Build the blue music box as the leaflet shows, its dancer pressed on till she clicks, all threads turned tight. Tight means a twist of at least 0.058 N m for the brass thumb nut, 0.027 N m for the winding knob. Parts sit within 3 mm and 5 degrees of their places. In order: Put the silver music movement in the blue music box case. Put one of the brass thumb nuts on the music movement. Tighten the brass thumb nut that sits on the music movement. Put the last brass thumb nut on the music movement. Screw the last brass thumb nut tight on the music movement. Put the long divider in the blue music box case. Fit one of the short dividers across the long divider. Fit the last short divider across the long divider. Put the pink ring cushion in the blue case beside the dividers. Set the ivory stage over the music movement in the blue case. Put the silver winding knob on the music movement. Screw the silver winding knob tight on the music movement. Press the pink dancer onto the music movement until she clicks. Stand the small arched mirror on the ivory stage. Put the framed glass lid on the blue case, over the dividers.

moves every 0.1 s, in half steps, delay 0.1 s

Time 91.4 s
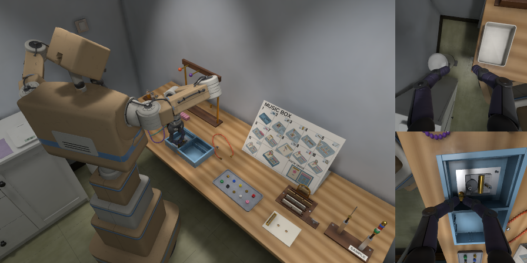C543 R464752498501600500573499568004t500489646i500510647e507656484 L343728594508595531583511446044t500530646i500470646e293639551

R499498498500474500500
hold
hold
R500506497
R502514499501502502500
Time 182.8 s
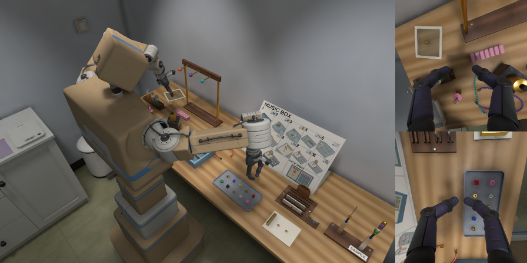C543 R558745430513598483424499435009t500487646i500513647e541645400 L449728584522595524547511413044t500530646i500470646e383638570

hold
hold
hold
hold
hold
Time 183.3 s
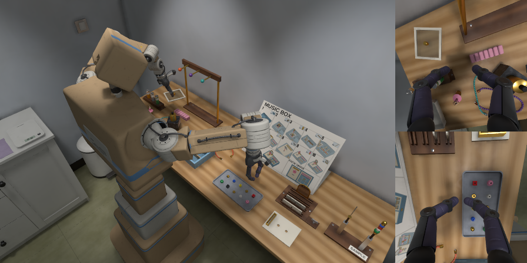C543 R558744430514598482424499435009t500487646i500513647e541645399 L449728584522595523547511412044t500530646i500470646e385638570

hold
R509494489t500498500i500502500
R529490478
R556488457500496500500i500501500
R580486439502494499500e499510462
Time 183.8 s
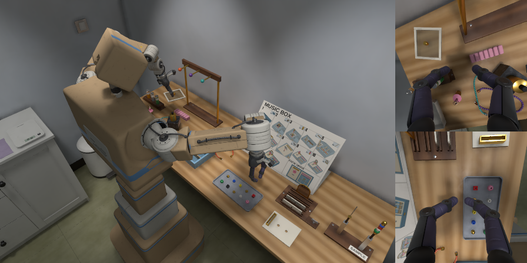C543 R562743427514598482424499435012t500485646i500514647e541645397 L449728584522595523547511412044t500530646i500470646e385638570

R596488428502494499500e499516462
R599494425502494499500e499524472
R589504432500494497500e502532490
R572514443500494497500e504534502
R542516466e503526510
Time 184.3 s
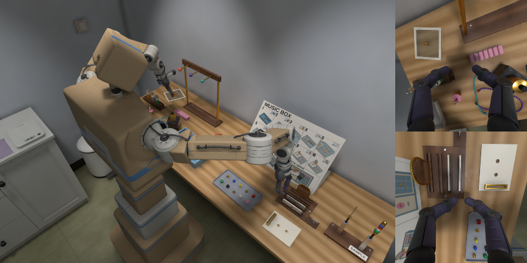C543 R587743408514598484428499431013t500485646i500514647e541650388 L449728584522595523547511412044t500530646i500470646e385638570

R517516483e502518511
R505510496e505516509
R499502498e502510506
Re501508504
R497498500
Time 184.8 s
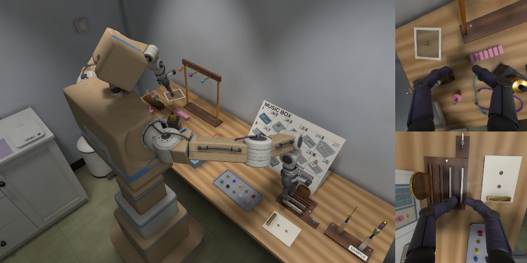C543 R592747405515598485428500430013t500485646i500514647e541654389 L449728584522595523547511412044t500530646i500470646e385638570

hold
hold
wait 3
R494494500
hold
hold
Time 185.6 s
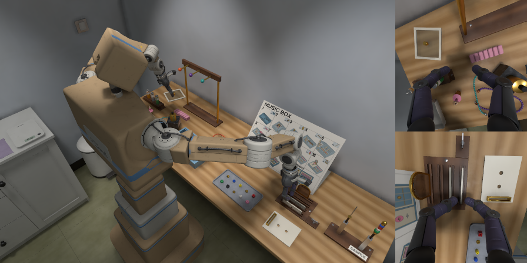C543 R592747405515598485429500430013t500485646i500514647e541655388 L449728584522595523547511412044t500530646i500470646e385638570

hold
R499508498
R497524497
R498538494
R500542494
R500532494
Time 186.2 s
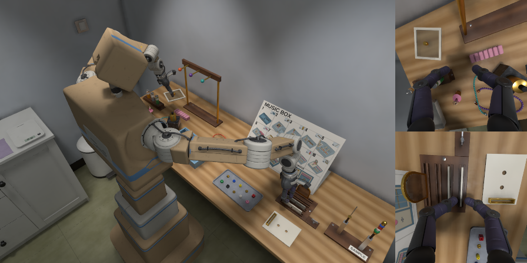C543 R592752404515598484428500430013t500485646i500514647e541658389 L449728584522595523547511412044t500530646i500470646e385638570

R499518496
R499508498
hold
R497498500
hold
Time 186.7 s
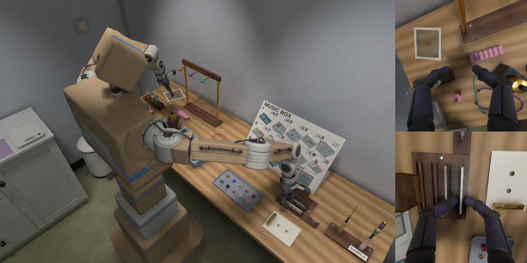C543 R593758403515598485428500430013t500485646i500514647e541661391 L449728584522595523547511412044t500530646i500470646e385638570

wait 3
Rt500505500i500494500
hold
Rt500505500i500494500
Rt500505500i500494500
Rt500505500
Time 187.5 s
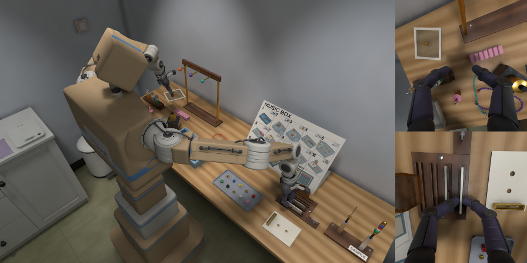C543 R593758403515598485428500430002t500490646i500509647e541661391 L449728584522595523547511412044t500530646i500470646e385638570

Rt500504498i500493496
Rt500510494i500482490
Rt500517490i500473483
R497490500t500518490i500473484
R497476500i500473484
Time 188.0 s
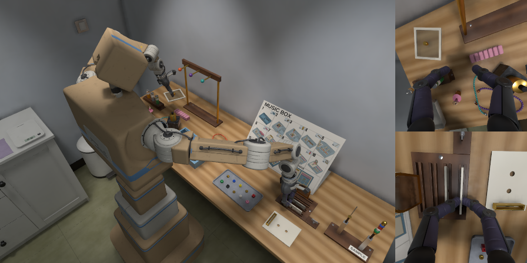C543 R593758403515598485428500430000t500492645i500507646e541661391 L449728584522595523547511412044t500530646i500470646e385638570

R493464501
R488452505500498500500
R469448516498490501500
R442446537498482501500
R417450553500476503500
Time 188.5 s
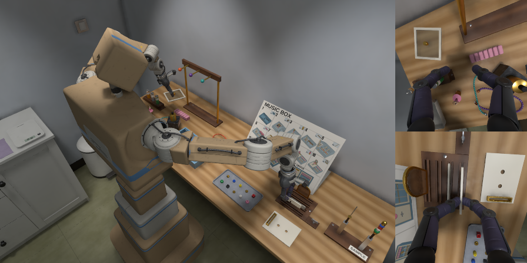C543 R588748406516598485432500427000t500492645i500507646e541656387 L449728584522595523547511412044t500530646i500470646e385638570

R403458562501468504500
R394466567500462506500e498478501
R388474570500458506500e502478514
R390478571500454506500e505476530
R390482571501452504500e505472543
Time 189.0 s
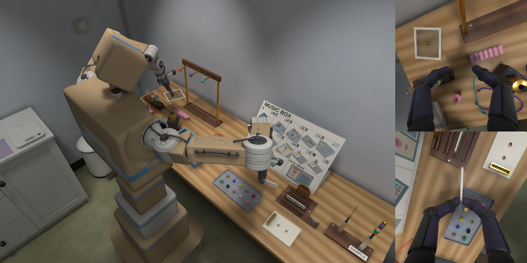C543 R562739424518598491460499408000t500492645i500507646e539649383 L449728584522595523547511412044t500530646i500470646e385638570

R388486570501452504500e505474559
R387490571501450504500
R387492574501448504500e502478591
R390496571500448503500e495474605
R387498571500448500500e485476618
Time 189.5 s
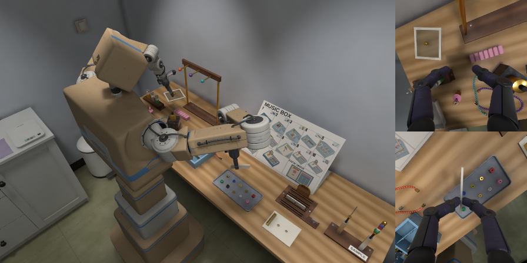C543 R534736443519598500505499400000t500492645i500507646e541643399 L449728584522595523547511412044t500530646i500470646e385638570

R386500569500450500500
R388502570500454500500
R391506570500456500500e445494629
R393512568500460497500e426486629
R397518565500464497500e417500616
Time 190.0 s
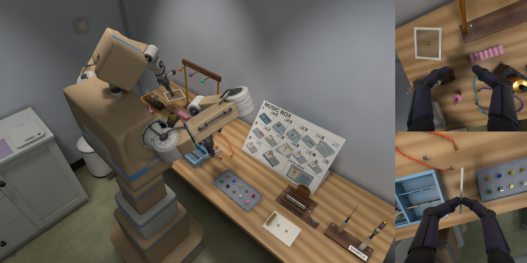C543 R505737463519598508547498412000t500492645i500507646e531639433 L449728584522595523547511412044t500530646i500470646e385638570

R408524555502470499500e429524590
R429528543502478499500e448534563
R453528528502486499500e464532541
R475524514503492500500e483524520
R491516502503496500500
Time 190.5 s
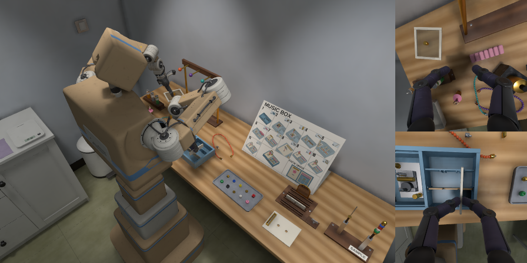C543 R485744475519597512565496424000t500492645i500507646e513643457 L449729584522595523547511412044t500530646i500470646e385638570

R499508498
R499500498
R499498498500500500500
hold
hold
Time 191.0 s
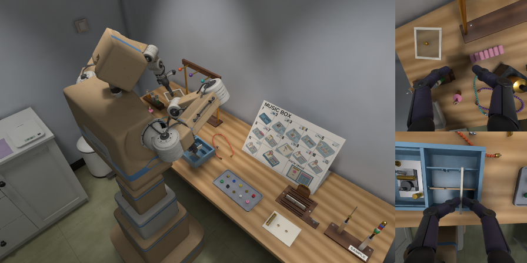C543 R485746476519597512566497425000t500492645i500507646e511645458 L449729584522595523547511412044t500530646i500470646e385638570

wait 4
R503498495
R503500495
hold
hold
hold
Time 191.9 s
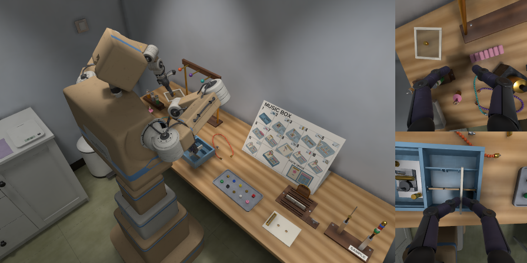C543 R485747476519597512566497425000t500492645i500507646e512646458 L449729584522595523547511412044t500530646i500470646e385638570

hold
R500498497502500499500
R502500499505498496500
R500502500506498495500
hold
R499500496502500499500
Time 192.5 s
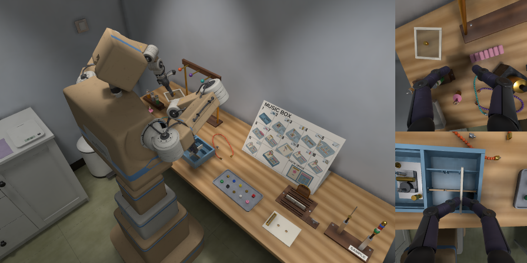C543 R485747476521597515566497425000t500492645i500507646e511646459 L449729584522595523547511412044t500530646i500470646e385638570

R499504496502500499500
R500508497
R500508497
R499506496
R496504495498500501500
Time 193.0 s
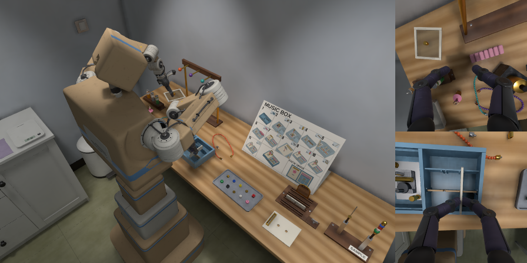C543 R486749476522596516566497425000t500492645i500507646e510648459 L449729584522595523547511412044t500530646i500470646e385638570

R495502494498500504500
R498500494495500507500
R500502497492500509500
R500504500494500508500
R500506497
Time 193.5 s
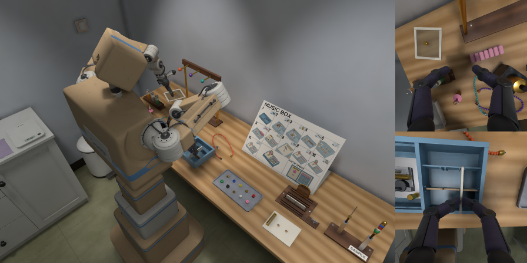C543 R485750476517598511566497425000t500492645i500507646e513649458 L449729584522595523547511412044t500530646i500470646e385638570

R499508496500500500500
R497508497
R497504497
R499502496
hold
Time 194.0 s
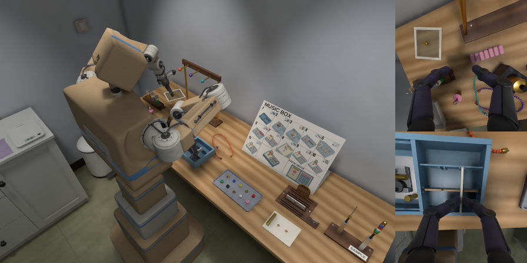C543 R485753476516598511566497425000t500492645i500507646e513651457 L449729584522595523547511412044t500530646i500470646e385638570

hold
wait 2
R497502497502500499500
R499508496503500497500
R499508496
R499506496502500499500
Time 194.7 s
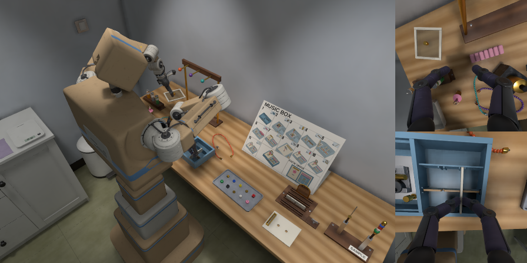C543 R485754476517598512566497425000t500492645i500507646e513652458 L449729584522595523547511412044t500530646i500470646e385638570

hold
R499502498
R499506498
R499510496
R499512496
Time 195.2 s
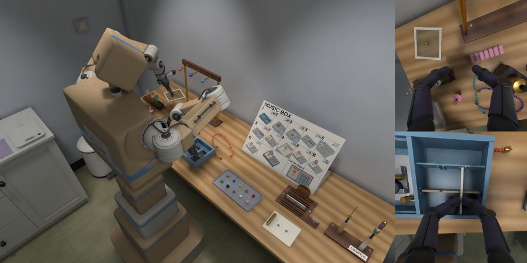C543 R485756476518598512566497425000t500492645i500507646e512654458 L449729584522595523547511412044t500530646i500470646e385638570

R500510497
hold
R499500496
hold
hold
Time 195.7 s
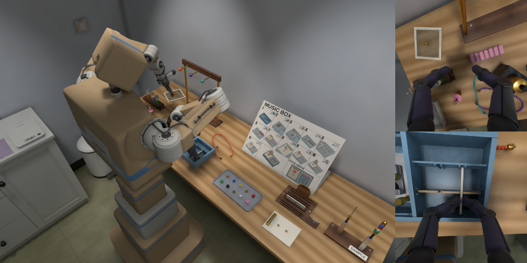C543 R485758476518598512566497425000t500492645i500507646e512656458 L449729584522595523547511412044t500530646i500470646e385638570

hold
Rt500509496i500486493
Rt500499500i500499500
Rt500498500i500502500
Rt500496500i500504500
R499498498
hold
Ri500502500
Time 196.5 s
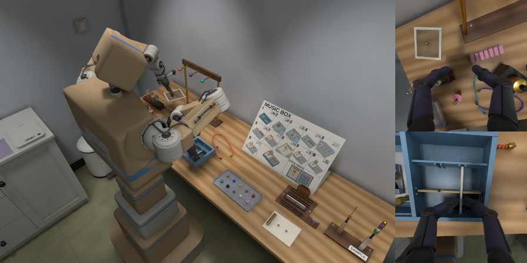C543 R485758476518598512566497425005t500488645i500510646e512656459 L449729584522595523547511412044t500530646i500470646e385638570

hold
Rt500499500
Ri500501500
R500490497
R500478497
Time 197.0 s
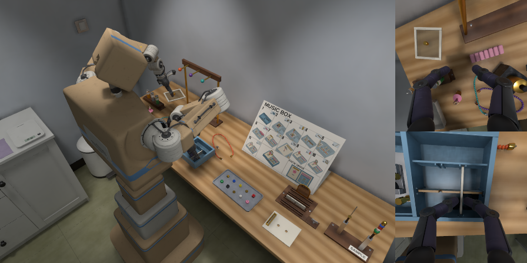C543 R485758476518598512566497425009t500487645i500512646e512656459 L449729584522595523547511412044t500530646i500470646e385638570

R502466496t500500501
R508456493500504500500
R527450482500510500500
R557448465500516503500
R582452451500526503500
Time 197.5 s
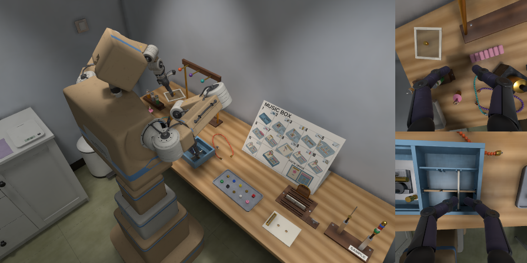C543 R488749474518598512564498423009t500487646i500513646e515648456 L449729585522595523547510412044t500530646i500470646e385638570

R598462442500532503500e574458399
R606470436498538504500
R609474433498542504500
R608478436500546503500
R610482435498548501500
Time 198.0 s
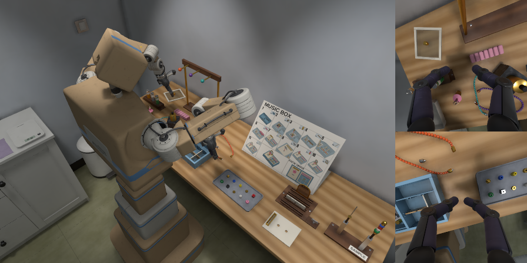C543 R513739459517598506538499407009t500487646i500513646e534639428 L449729584522595523547511412044t500530646i500470646e384638570

R610486435498550501500
R610490435498552501500e513502407
R608492436499550498500e504500428
R607494437497550497500
R608496436497552497500
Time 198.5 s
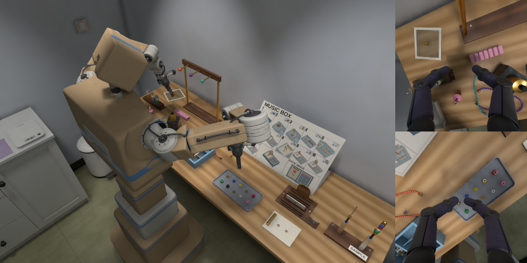C543 R543737442516599498492499400009t500487646i500513646e540639399 L449728584522595523547511412044t500530646i500470646e385638570

R607498437499548496500e503528463
R610502435498546494500
R609506433498544494500
R604510437498540494500
R602516441499536493500
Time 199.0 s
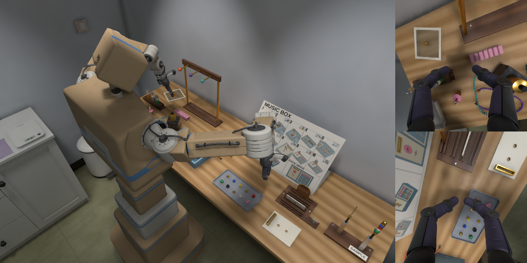C543 R573738424515598490450498414009t500487646i500513646e540644390 L449728584522595523547511412044t500530646i500470646e385638570

R589522450499528493500
R571528457498522494500e510544542
R547526472498514494500e506546537
R522522486499508496500
R507514496
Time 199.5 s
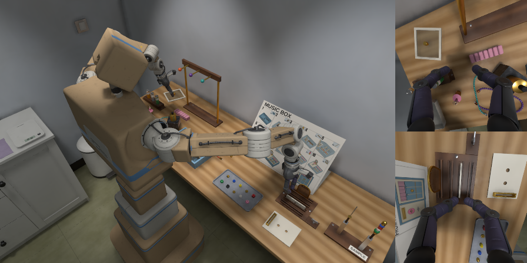C543 R595744411514598485430499429009t500487646i500513646e542653397 L449728584522595524547511412044t500530646i500470646e385638570

R500506500
hold
hold
hold
hold
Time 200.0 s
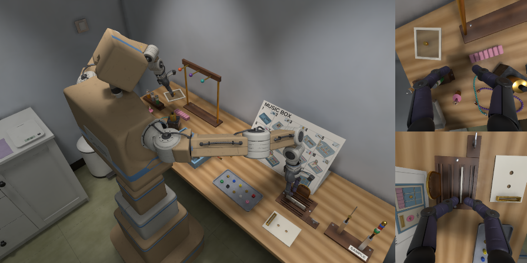C543 R596747410515598485429500430009t500487646i500513646e542656398 L449728584522595523547511412044t500530646i500470646e384638570

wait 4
R493496501
hold
hold
R499508498500502500500t500498500i500502500
R499522496
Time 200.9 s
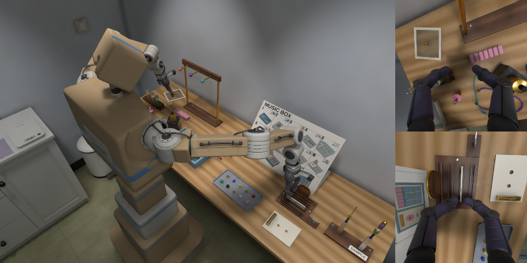C543 R596747411515598485429500430009t500487646i500513646e542655398 L449728584522595523547511412044t500530646i500470646e385638570

R502534493
R503540492
R502532493
R499520496
R497510497
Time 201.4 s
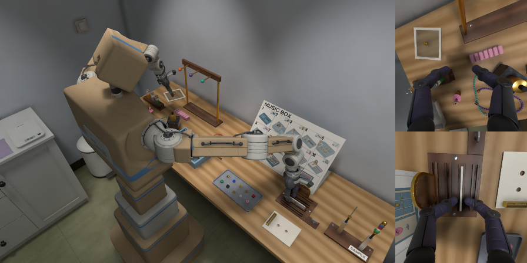C543 R598757409515598484428500430013t500485646i500515646e542662401 L449728584522595523547511412044t500530646i500470646e385638570

hold
R497498500
hold
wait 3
R496496498t500506500i500495500
R497496497
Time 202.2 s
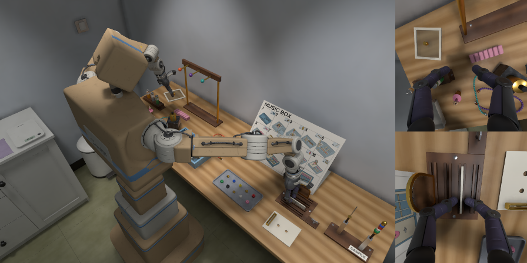C543 R598758409515598484428500430013t500485646i500515646e542664402 L449728584522595523547511412044t500530646i500470646e384638570

Rt500506500i500495500
Rt500506500i500495500
Ri500495500
R496492498t500504497i500494497
R496484498t500511494i500483491
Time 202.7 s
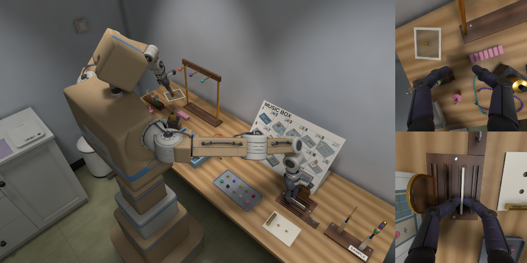C543 R598758409515598484428500430001t500493647i500510647e542664402 L449728584522595523547511412044t500530646i500470646e385638570

R494472500t500517490i500474485
R491458502500498500500t500519490i500474485
R482450507500494500500i500474485e500474479
R456448525500488503500
R427448541500482503500
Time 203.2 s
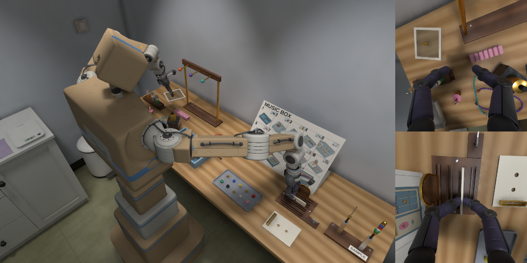C543 R597750409516598485430500429000t500494645i500508646e542659398 L449728584522595523547511412044t500530646i500470646e385638570

R407456554500474503500
R395462561501470504500
R390470563501466504500
R392478564501462504500e499474511
R390482565500460506500e502472530
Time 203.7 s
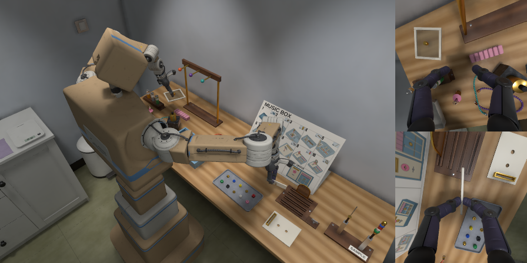C543 R573740424517598489449500414000t500494645i500508646e541651387 L449728584522595523547511412044t500530646i500470646e385638570

R387484565500458506500e501468544
R387488565500456506500e502470551
R387490565501454504500e499478564
R386490566501452504500
R387494565500452503500
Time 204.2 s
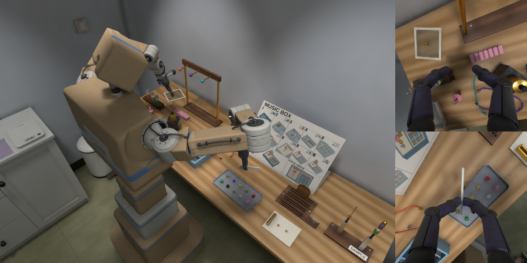C543 R545736442518598497487499401000t500494645i500508646e541643398 L449728584522595523547511412044t500530646i500470646e385638570

R387496565498454501500e482478608
R387498565500456500500e470470615
R387500565500456500500e460482616
R389504564500458500500e452498613
R387506565502460499500
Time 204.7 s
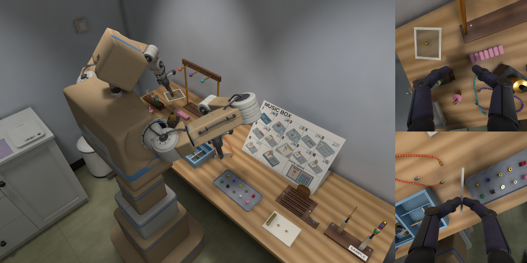C543 R516736460519598504529499404000t500494645i500508646e534638426 L449729584522595523547511412044t500530646i500470646e385638570

R390510565502462499500
R395516561500466497500
R401520556500470497500e417512587
R418526546502478499500e425514567
R438528535502484499500
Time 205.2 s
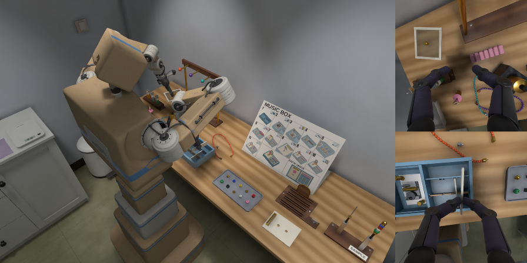C543 R487740478519598510559497419000t500494645i500508646e514641455 L449729584522595523547511412044t500530646i500470646e385638570

R463526518503490500500
R484520506501494502500
R497510500
R499502498i500473484
R499500498502500499500
